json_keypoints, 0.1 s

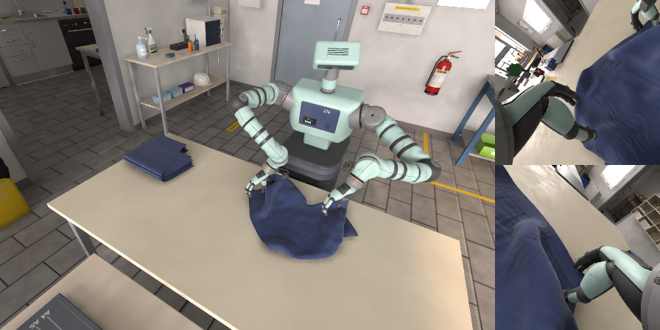R 496 -110 23, 0 0 -100, 78 -62 0, 47, tips 13 10 105, 18 69 106, 4 70 105. L 519 215 132, 0 0 -100, -87 50 0, 59, tips 12 -4 105, 18 -75 105, 3 -75 105. Base. Camera 1267 248 811, -71 -38 -60, -51 86 5
{"right": {"points": [496.4, -110.3, 143.3, 469.5, -89.3, 23.4, 522.2, -130.9, 23.2], "thumb": [12.7, 10.1, 104.5], "index": [17.7, 69.3, 105.6], "middle": [3.8, 70.5, 105.2]}, "left": {"points": [519.2, 215.7, 252.4, 485.2, 234.8, 132.3, 553.7, 195.6, 132.6], "thumb": [12.5, -3.6, 104.5], "index": [17.8, -75.1, 105.3], "middle": [3.2, -75.2, 105.1]}, "base": [0.0, 0.0, 0.000]}

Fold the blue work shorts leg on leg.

{"right": {"points": [496.2, -111.0, 142.3, 468.5, -89.0, 22.5, 523.2, -131.9, 22.1], "thumb": [12.8, 8.2, 104.4], "index": [17.6, 70.2, 105.5], "middle": [4.1, 71.0, 105.1]}, "left": {"points": [518.8, 215.7, 252.6, 484.6, 234.9, 132.5, 553.4, 195.5, 132.8], "thumb": [12.5, -3.2, 104.5], "index": [17.8, -75.3, 105.3], "middle": [3.2, -75.4, 105.1]}}
